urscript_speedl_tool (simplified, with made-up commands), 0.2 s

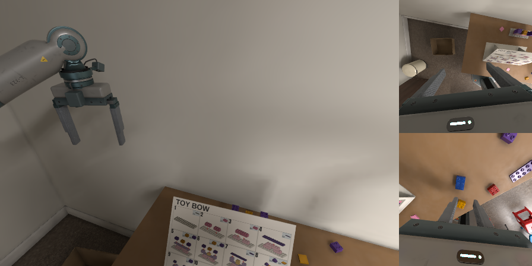R 415 718 44, -15 99 -8, 46 0 -89, 48. L -303 290 460, 0 100 0, 100 0 -2, 128. Base. Camera 1569, 0 50 87, 100 0 0

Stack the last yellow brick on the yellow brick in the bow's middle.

right: speedl(in_tool([-0.003, -0.002, -0.001, 0.00, 0.00, 0.00]), a=5)
right: rq_move(159)
left: speedl(in_tool([0.001, -0.005, 0.001, -0.01, -0.01, 0.00]), a=5)
left: rq_move(0)
set_base([0.172, 0.205, -0.45])
